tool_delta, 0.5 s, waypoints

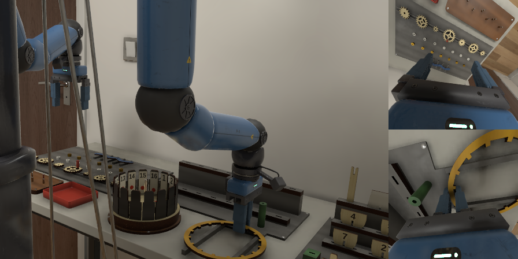R 138 436 922, 0 100 0, -55 0 -84, 16. L -379 231 1298, 0 100 0, -95 0 31, 94. Base. Camera 455, 1 22 98, 100 -6 0

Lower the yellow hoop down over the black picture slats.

R499500484500500500484 L500500500 B500500500
